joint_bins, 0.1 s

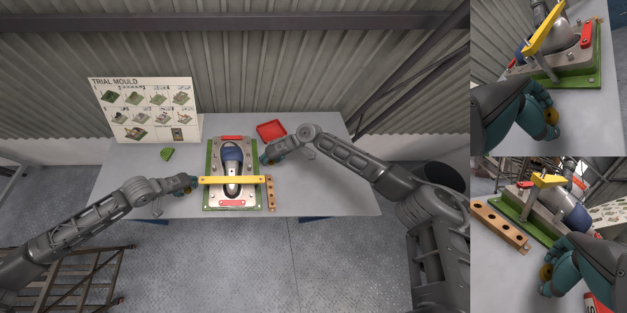R joints 65 44 -85 80 111 -60 -73, 532 -171 4, 0 0 -100, -10 99 0, 44, tips 15 17 124, 24 76 125, 7 77 126, -10 40 66. L joints 13 66 -42 125 55 -46 0, 400 203 5, 0 0 -100, -66 76 0, 45, tips 15 -17 124, 24 -76 126, 7 -77 125, -10 -40 66. Torso joints 341. Base. Head 0 63. Camera 223 0 673, 45 0 -89, 0 -100 0

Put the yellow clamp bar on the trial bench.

129 129 128 129 128 127 129 118 128 128 128 128 128 128 128 128 128 128 128 128 129 129 129 129 129 127 129 119 128 128 128 128 128 128 128 128 128 128 128 128 128 128 128 128 128 128
